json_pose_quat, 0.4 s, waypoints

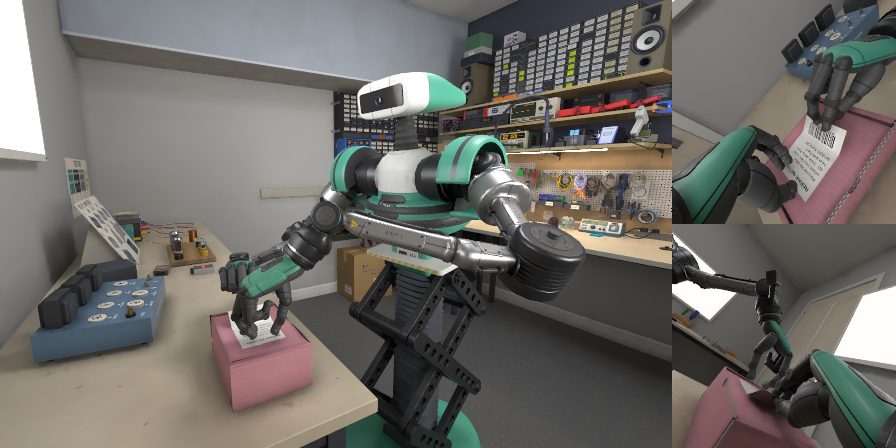R 539 23 107, 31 79 -53, 20 50 85, 0, tips 14 39 124, 24 48 125, 6 51 125, -10 43 56, -22 42 51. L 553 119 102, 4 -2 -100, -88 47 -5, 21, tips 15 -29 124, 23 -65 125, 6 -65 126, -10 -40 66, -22 -39 59. Base. Camera 773 605 371, -61 -78 -17, -79 61 -1
{"right": {"position": [0.539, 0.023, 0.107], "rotation": [0.088, 0.163, 0.860, 0.475], "gripper": 0.000, "thumb": [0.014, 0.039, 0.124], "index": [0.024, 0.048, 0.125], "middle": [0.006, 0.051, 0.125], "ring": [-0.010, 0.043, 0.056], "little": [-0.022, 0.042, 0.051]}, "left": {"position": [0.553, 0.119, 0.102], "rotation": [0.011, -0.513, 0.858, -0.021], "gripper": 0.021, "thumb": [0.015, -0.029, 0.124], "index": [0.023, -0.065, 0.125], "middle": [0.006, -0.065, 0.126], "ring": [-0.010, -0.040, 0.066], "little": [-0.022, -0.039, 0.059]}, "base": [0.000, 0.000, 0.000]}

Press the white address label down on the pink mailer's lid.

{"right": {"position": [0.538, 0.022, 0.112], "rotation": [0.087, 0.159, 0.863, 0.472], "thumb": [0.014, 0.038, 0.124], "index": [0.023, 0.048, 0.125], "middle": [0.006, 0.052, 0.125], "ring": [-0.011, 0.042, 0.056], "little": [-0.022, 0.042, 0.050]}, "left": {"position": [0.552, 0.113, 0.089], "middle": [0.006, -0.065, 0.125], "ring": [-0.010, -0.041, 0.066], "little": [-0.022, -0.040, 0.058]}}
